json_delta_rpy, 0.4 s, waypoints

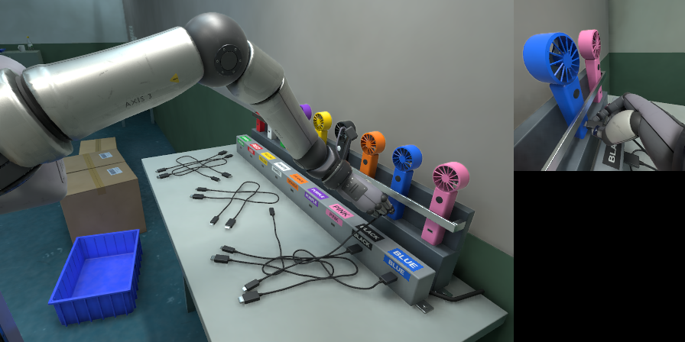R 680 -220 924, 77 -3 -63, -12 -99 -10, 0, tips 5 34 103, 13 51 106, 6 38 53, -8 36 47. Base. Camera 170 -573 1269, 45 78 -43, 87 -49 1

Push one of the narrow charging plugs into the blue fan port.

{"arm": {"position": {"x": 6.9, "y": 7.5, "z": 1.2}, "rotation": {"roll": 4.6, "pitch": -0.8, "yaw": 0.9}, "thumb": {"thumb_x": 13.2, "thumb_y": 30.0, "thumb_z": -16.0}, "index": {"index_x": 8.1, "index_y": -36.1, "index_z": -21.2}, "middle": {"middle_x": 0.0, "middle_y": 0.0, "middle_z": -0.1}, "ring": {"ring_x": 0.0, "ring_y": -0.4, "ring_z": 0.4}}, "base": {"forward": 0.1, "left": 0.1, "turn_left": 0.0}}
